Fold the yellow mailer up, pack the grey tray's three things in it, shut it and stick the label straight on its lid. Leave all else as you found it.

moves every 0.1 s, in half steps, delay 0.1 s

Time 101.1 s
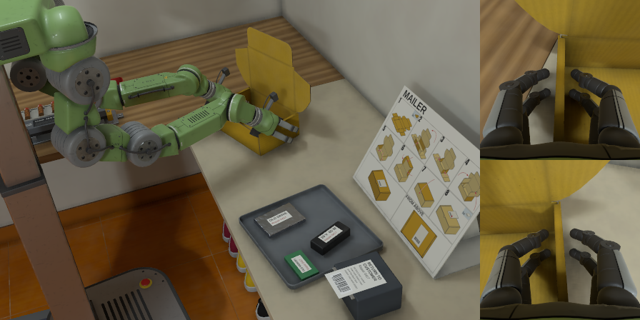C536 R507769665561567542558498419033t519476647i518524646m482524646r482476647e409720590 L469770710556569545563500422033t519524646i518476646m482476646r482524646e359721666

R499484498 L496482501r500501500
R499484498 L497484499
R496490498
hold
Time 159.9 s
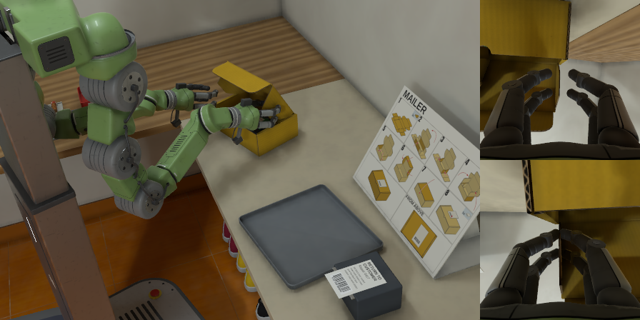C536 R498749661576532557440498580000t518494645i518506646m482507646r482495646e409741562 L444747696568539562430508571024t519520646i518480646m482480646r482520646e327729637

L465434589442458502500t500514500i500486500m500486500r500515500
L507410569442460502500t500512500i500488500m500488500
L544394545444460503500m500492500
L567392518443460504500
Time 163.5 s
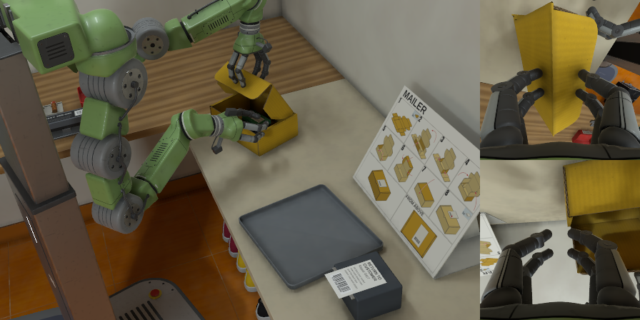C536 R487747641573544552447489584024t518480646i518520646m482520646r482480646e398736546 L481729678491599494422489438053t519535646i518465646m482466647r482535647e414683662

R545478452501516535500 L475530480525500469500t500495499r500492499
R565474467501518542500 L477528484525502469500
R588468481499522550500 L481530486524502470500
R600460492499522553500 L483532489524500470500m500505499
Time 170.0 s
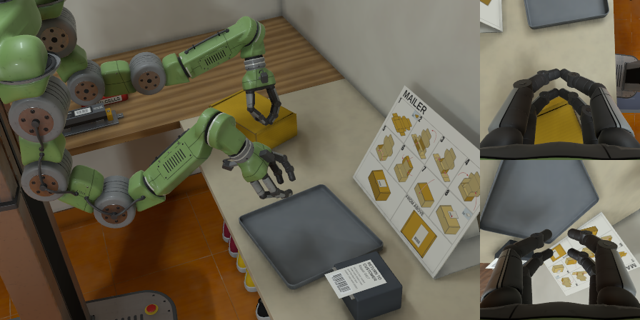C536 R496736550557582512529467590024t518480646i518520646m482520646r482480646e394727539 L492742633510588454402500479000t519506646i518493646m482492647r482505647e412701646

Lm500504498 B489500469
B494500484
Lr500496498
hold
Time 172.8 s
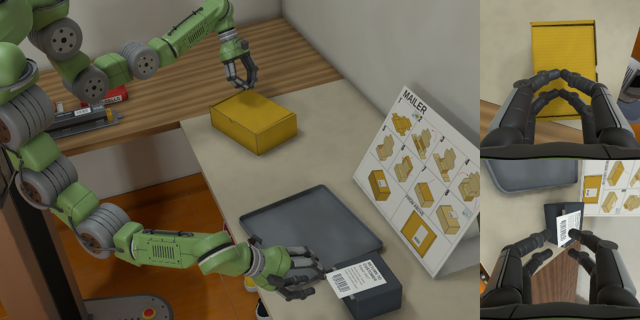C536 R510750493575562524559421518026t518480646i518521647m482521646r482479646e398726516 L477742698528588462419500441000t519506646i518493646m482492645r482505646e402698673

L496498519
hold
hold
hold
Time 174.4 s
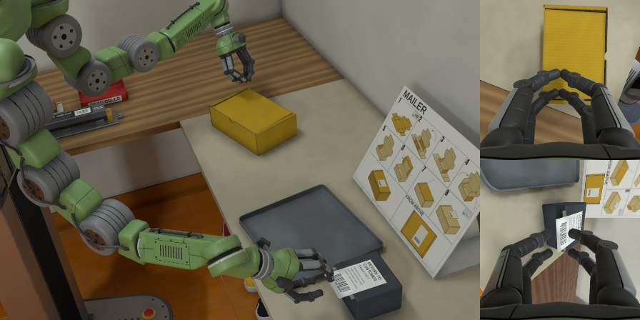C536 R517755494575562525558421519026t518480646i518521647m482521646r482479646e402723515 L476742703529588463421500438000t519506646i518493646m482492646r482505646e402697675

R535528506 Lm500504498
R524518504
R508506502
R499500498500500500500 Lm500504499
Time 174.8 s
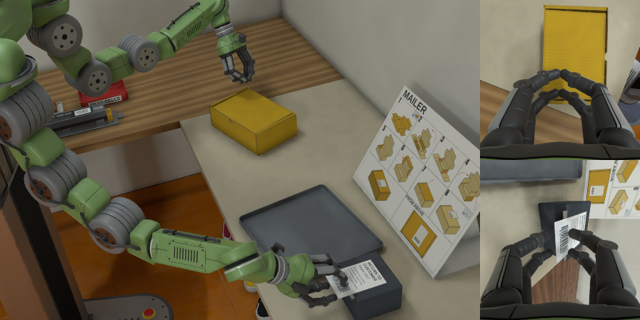C536 R522759495575561525558421519026t518480646i518521647m482521646r482479646e406721514 L476742703529588463421500438000t519506646i518493646m482492645r482505646e401697675

hold
R497498499t500504500i500495500m500496500r500505500
hold
Ri500495500m500496500
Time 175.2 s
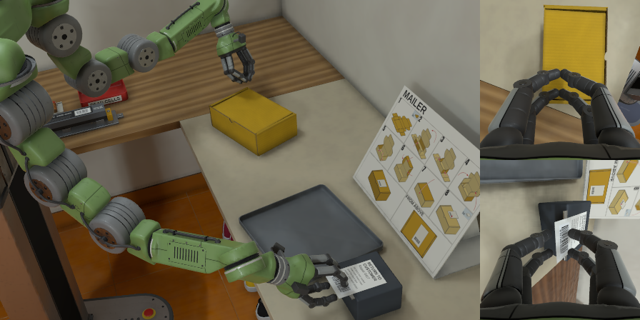C536 R522759495575562525558421519022t518481646i518519647m482520646r482481646e406721514 L476742703529588463421500438000t519506646i518493646m482492646r482505646e401697675

Rt500504500i500495500m500496500r500505500
Rt500504500i500495500m500496500r500505500
Ri500495500m500496500
Rt500504500i500495500m500496500r500505500
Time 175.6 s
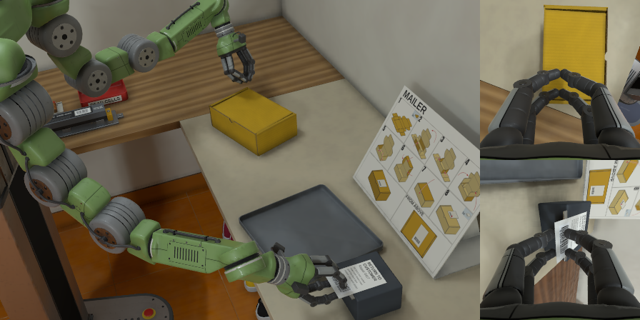C536 R522759495575562525558421519010t518487646i518513647m482514646r482487647e406721514 L476742703529588463421500438000t519506646i518493646m482492646r482505646e401697675

Rt500504500i500495500m500496500r500505500
Ri500495500m500496500r500505500
Rt500504500i500495500m500495500r500505500
Rt500499500i500500499m500495500r500505500
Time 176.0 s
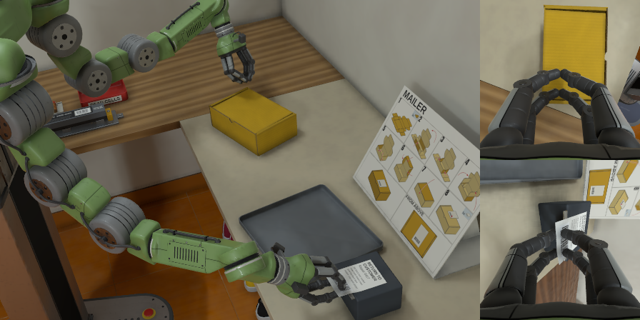C536 R522759495575562525558421519003t518490646i518509647m482510647r482492647e406721514 L476742703529588463421500438000t519506646i518493646m482492646r482505646e401697675

Rt500499500i500500499m500498500r500501500
Rt500503499i500493497m500496498r500505497
Rt500507497i500488495m500491495r500510494
Rt500510496i500484494m500487494r500514493
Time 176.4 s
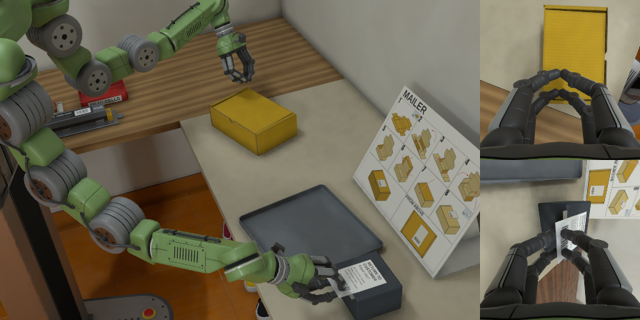C536 R522759495575561525558421519001t518491646i518508646m482509646r482493646e406721514 L476742703529588463421500438000t519506646i518493646m482492646r482505646e401697675

hold
Rt500506497i500485493
Rt500505498
Ri500486493
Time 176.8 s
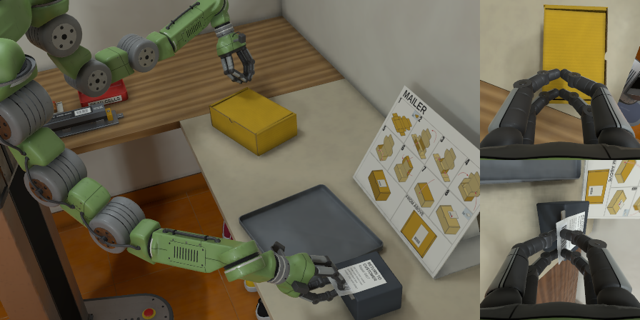C536 R522758495575561525558421519000t518493645i518507646m482508646r482494646e406721514 L476742703529588463421500438000t519506646i518493646m482492646r482505646e401697675

hold
hold
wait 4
R491486497e498486501 L498500497503500501500m500503498
R485464495 L498500494
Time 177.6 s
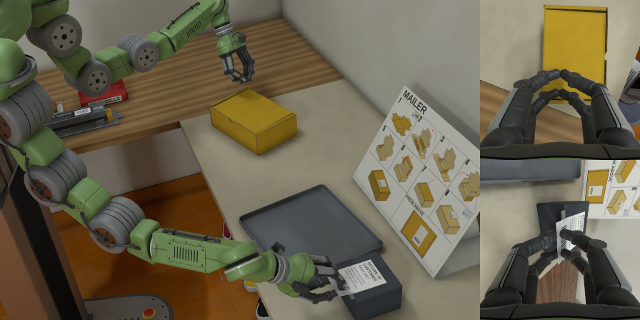C536 R522758495575561525558421519000t518493645i518507646m482508646r482494646e406721514 L476742703529588463421500438000t519506646i518493646m482492646r482505646e402697675

R478446493
R480434494 Lm500503499
R480426499
R479428509
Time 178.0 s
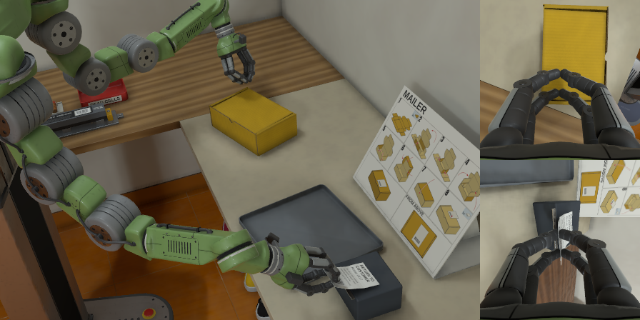C536 R519747494575561525558421519000t518493645i518505645m482507646r482495645e404718514 L476742702529589464421500438000t519506646i518493646m482492645r482505646e401696674

R479440537500496500500
R477458570500494500500
R477478594500494500500t500506497r500510496
R477490603500494500500
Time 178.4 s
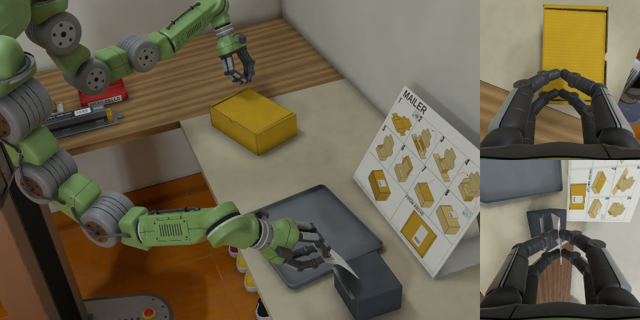C536 R514736504574562526558421521000t518493645i518505645m482507646r482495645e399720520 L476742702529589464421500438000t519506646i518493646m482492646r482505646e401696674

R478498605502494499500
R478500605502494499500 Lm500504499
R479500604500492500500
R479498604500492500500
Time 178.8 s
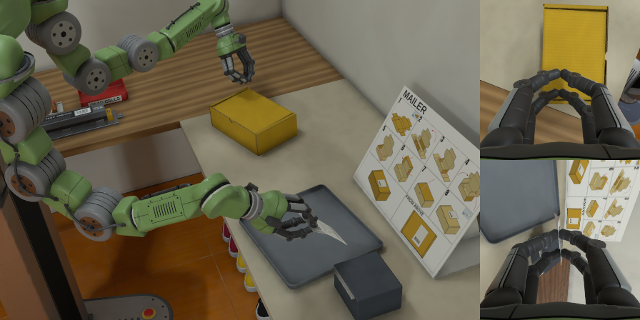C536 R510735527573562529557421523000t518493645i518505645m482507646r482495646e393723529 L476742703529589464421500438000t519506646i518493646m482492646r482505646e401696674

R479498604503494501500
R478500605503494501500
R477498603500492500500
R477498603500492500500
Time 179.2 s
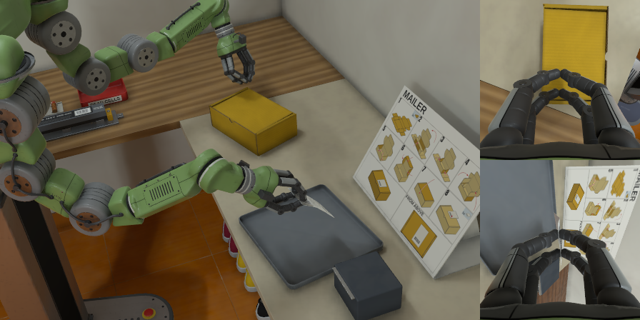C536 R505735549572562532556421525000t518493645i518505645m482507646r482495646e388724535 L476742703529589464421500438000t519506646i518493646m482492646r482505646e401696674

R478500602500494500500
R479498604502494499500
R478498602502494499500
R478498602500494500500
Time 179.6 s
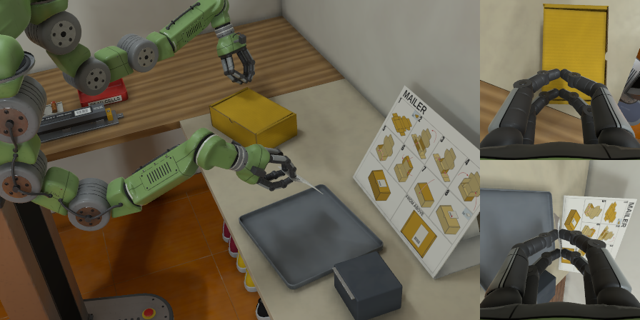C536 R501735572570562535555421528000t518493645i518505645m482507646r482495646e385725540 L476742703529589464421500438000t519506646i518493646m482492646r482505646e401696674

R477498603500492500500
R478498602500492500500e509502525
R478500602502494499500e511504528 Le503500501
R478498602503494501500
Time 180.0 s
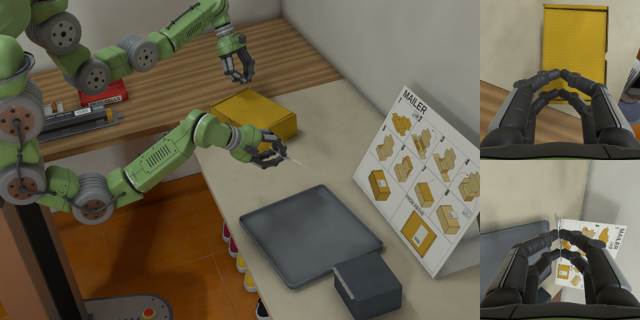C536 R497735595569562538554421531000t518493645i518505645m482507646r482495646e386725546 L476742703529589464421500438000t519506646i518493646m482492646r482505646e401697674

R478496602501494502500
R477498603500494500500
R477500603500492500500
R478498602502492499500
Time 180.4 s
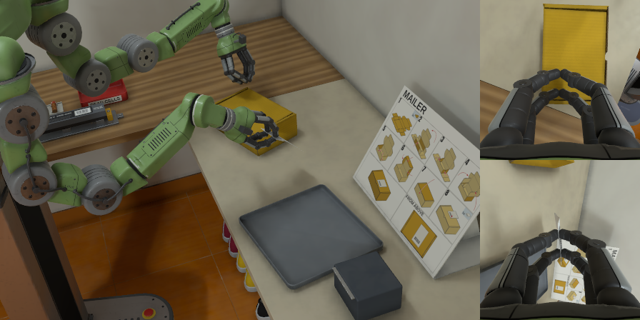C536 R492735617567562541553421533000t518493645i518505645m482507646r482495646e389723554 L476742703529589464421500438000t519506646i518493646m482492646r482505646e401696674

R478496602502494499500
R477498601500494500500
R477498603500494500500
R477498603502494499500
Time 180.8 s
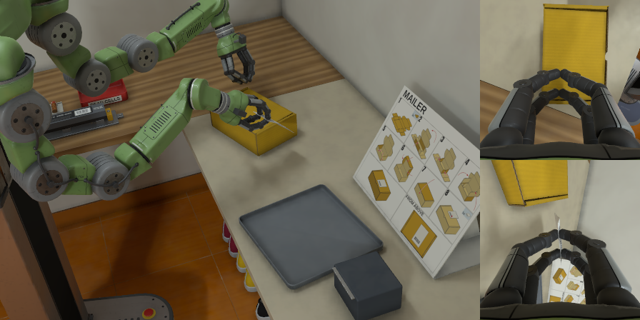C536 R488735640565562544551421535000t518493645i518505645m482507646r482495646e393719564 L476742703529589464421500438000t519506646i518493646m482492646r482505646e401696674

R477498603503494501500
R477496601501492502500
R477496601500492500500
R477500596500494500500
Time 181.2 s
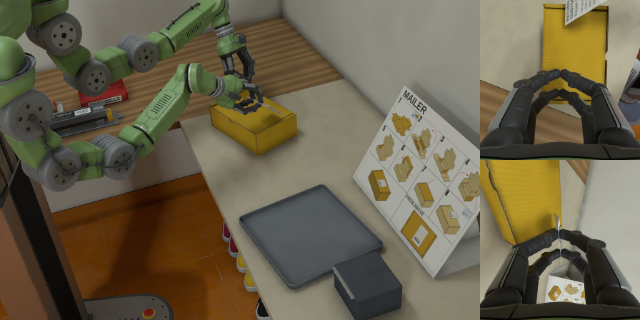C536 R483735663563562547550421537000t518493645i518505645m482507646r482495646e396713577 L476742703529589464421500438000t519506646i518493646m482492646r482505646e401696674

R478516569
R478530536502496499500
R479538504
R480532487
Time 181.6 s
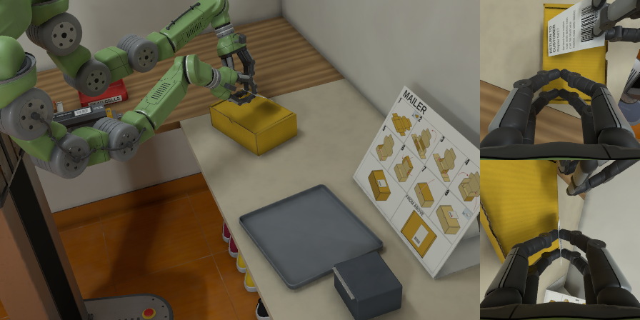C536 R479740676562562549548421538000t518493645i518505645m482507646r482495646e395712582 L476742703529589464421500438000t519506646i518493646m482492646r482505646e401696674

R481530481
R482532483
R484534487
R486530490
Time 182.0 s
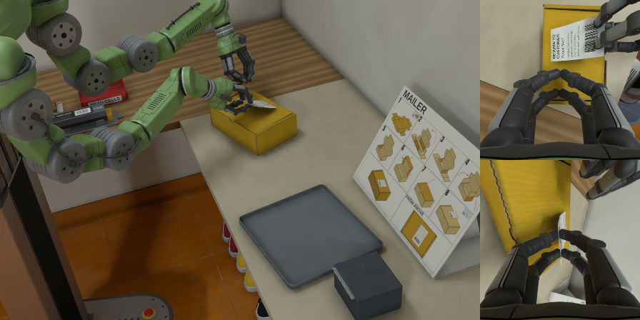C536 R475747673562561549548421538000t518493645i518505645m482507646r482495646e392716578 L476742702529589464421500438000t519506646i518493646m482492646r482505646e401696674

R490520492
hold
hold
hold
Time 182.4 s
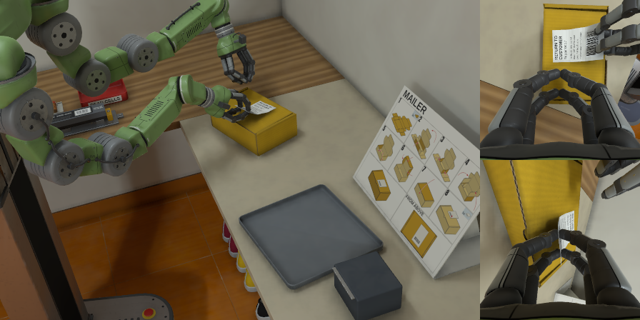C536 R474750672562561549548421538000t518493645i518505645m482507646r482495646e391717577 L476742703529589464421500438000t519506646i518493646m482492646r482505646e401696674

hold
hold
R499498496
hold
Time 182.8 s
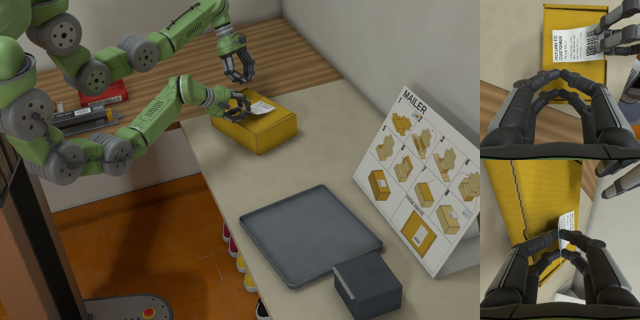C536 R474750672562561549548421538000t518493645i518505645m482507646r482495646e391717577 L476742703529589464421500438000t519506646i518493646m482492646r482505646e401696674

hold
hold
R499498498500502500500 L526506464
R499498498500504500500 L556516432
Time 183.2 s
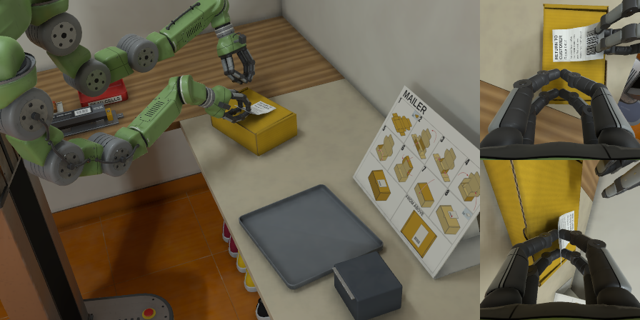C536 R474750672562561549548421538000t518493645i518505645m482507646r482495646e391717577 L478743700529589463421500438000t519506646i518493646m482492646r482505646e402697673

R500498500500506500500 L569520419
R500498500500506500500 L566520421m500503498
L549528440
R497498499 L525536462
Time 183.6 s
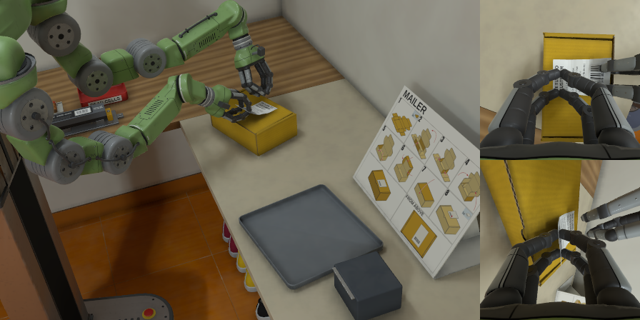C536 R475750672564562546550421536000t518493645i518505645m482507646r482495646e391717578 L491747686528589464421500439000t519506646i518493646m482492646r482505646e408698668

L508536483m500503499
L500528493
L499514498
hold
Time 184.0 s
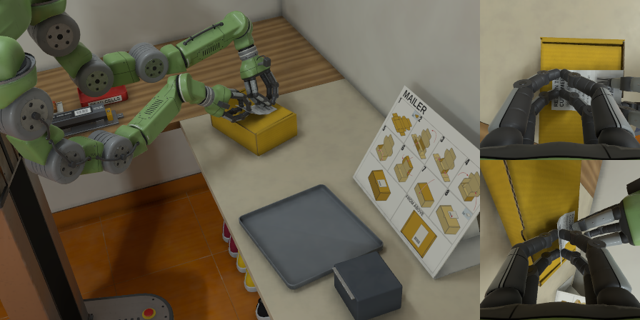C536 R474750672564561546550421536000t518493645i518505645m482507646r482495646e391716579 L493753683529589464421500438000t519506646i518493646m482492645r482505645e409701666

hold
Rt500505498i500491497m500491496r500507497
Rt500502500i500497499m500497499r500503499
Rt500499500i500501500m500501500r500499500
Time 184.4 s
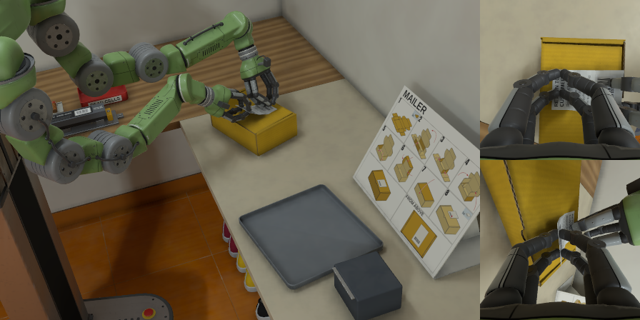C536 R474750672564561546550421536000t518493646i518505646m482507646r482495646e392716579 L494753683529589464421500438000t519506646i518493646m482493645r482506645e409701666

Rt500499500m500501500r500499500
Rt500498500i500502500m500502500r500498500
Rt500497500i500503500m500503500r500497500
Rt500494500i500506500m500505500r500493500
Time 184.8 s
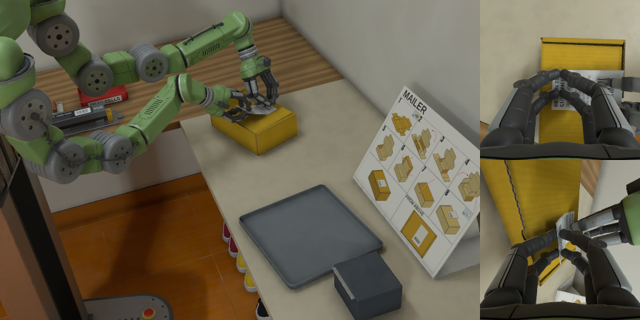C536 R474750672564561546550421536000t518491646i518507646m482509646r482493647e392716579 L494753683529589464421500438000t519506646i518493646m482493645r482506645e410701666

Rt500493500i500507500m500505500r500491499
Rt500493500r500491499
Rt500495500r500493499
R495498496i500502501 Lr500496499
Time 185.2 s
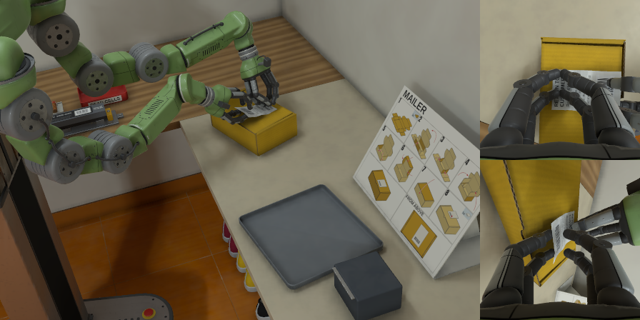C536 R475750672564561547550421536015t518482646i518514646m482514646r482483646e392716579 L494753683529589464421500438000t519506646i518493646m482493645r482506645e410701666

R488496489t500501500i500497499m500497499r500504499
R479494483t500507498i500492497m500492497r500511497 Li500504498
R472492480t500511497i500487495m500487495r500516495 L495508496
R471490474r500512496 Lr500496499
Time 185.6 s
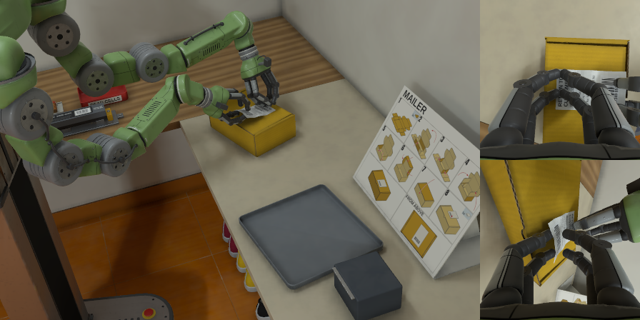C536 R472750670564561547549421536005t518487645i518508644m482508644r482489645e389718576 L494753683529589464421500438000t519506646i518494646m482493645r482506645e409701665

R473482451m500493498
R481476427t500501500i500499501m500498500r500502500 L496506498
R502474411t500499501i500502502m500500501r500500501 L496494498
R523472404t500498501i500503502m500501501r500498501 L492482495i500503499
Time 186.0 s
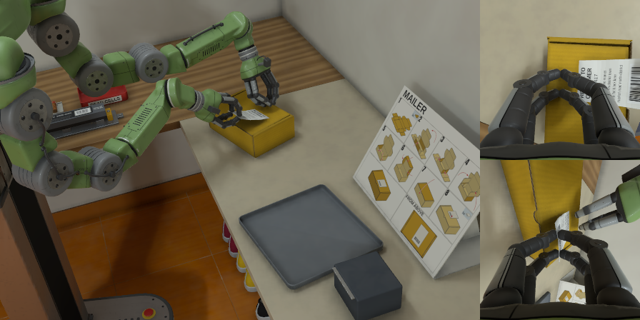C536 R468746659564561547550421536000t518490644i518504643m482505644r482492645e385722569 L494753683529589464421501438000t519506646i518494646m482492645r482505645e409701665

R535472401t500497501i500504502m500502501r500498501 L479478485
R540470400i500504501m500503501 L465484472
R540470400m500504501r500499500 L468502476
R535472408t500497501i500507502m500508502r500494501 L482512488
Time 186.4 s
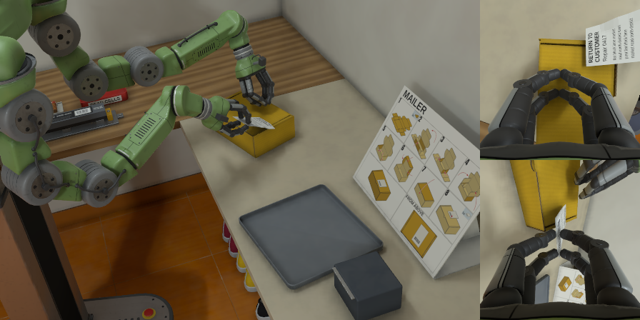C536 R477740636563561547550421536006t518487645i518509645m482508645r482490646e383724555 L489751679529589464421501438000t519506646i518493646m482492646r482505645e404703662

R524484441t500498501r500493501 L495520496
R509494480i500505501 L500518500
Rr500496500 L500512500
Rr500498500 L497504499
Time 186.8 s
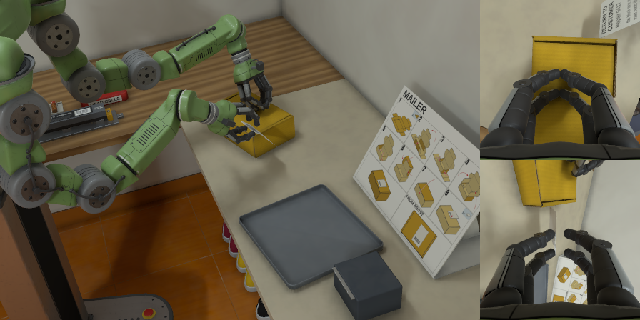C536 R480738628564561547550421536013t518485646i518514647m482514646r482483647e383724553 L488754679529589464421501438000t519506646i518493646m482493645r482506645e404704662

L497494499
Rr500500501 L495482496
Rr500501500 L479476483
Rr500502500 L461484470
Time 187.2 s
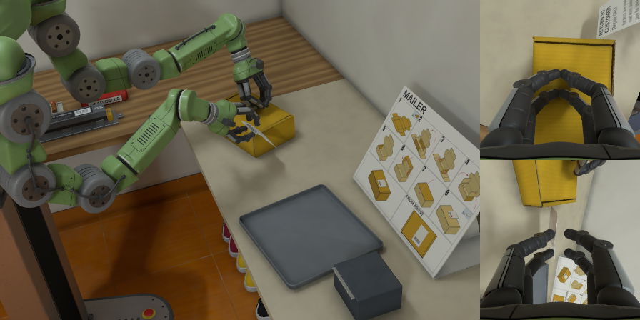C536 R480738629564562546550421537014t518485647i518515646m482515646r482482647e383724553 L487751678529589464421500438000t519506646i518493646m482492646r482505646e402704661

L466500474
Rr500502500 L484512487
L497520495
Rr500502499 L500520500
